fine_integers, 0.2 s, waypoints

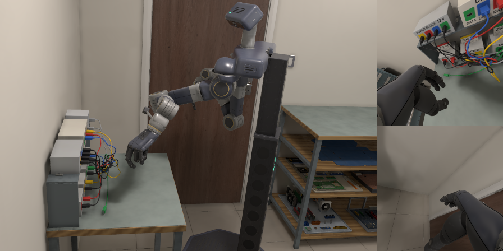R 390 -279 134, 0 0 -100, 100 0 0, 96, tips 15 -12 123, 21 106 124, 4 106 125, -13 107 122, -28 104 102. L 312 556 165, 4 -3 -100, -54 -84 1, 24, tips 15 -28 124, 24 -66 125, 6 -67 125, -10 -41 66, -21 -39 60. Base. Camera -224 1760 834, 26 -90 -36, -95 -30 8
38991,-27890,13352,-22203,-22212,-46,9600,1494,-1203,12306,2111,10566,12423,395,10634,12532,-1254,10670,12162,-2815,10437,10222,31180,55638,16474,29942,-8723,713,2415,1495,-2756,12434,2412,-6639,12521,595,-6704,12524,-1005,-4055,6609,-2114,-3865,5978,0,0,0

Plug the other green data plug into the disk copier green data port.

38991,-27875,13360,-22209,-22215,-51,9600,1492,-1200,12307,2112,10562,12425,393,10631,12533,-1256,10666,12164,-2816,10434,10224,30456,59093,14200,29138,-11183,753,2418,1508,-2700,12450,2410,-6645,12519,593,-6710,12521,-1009,-4062,6609,-2084,-3858,5981,17,4,-3
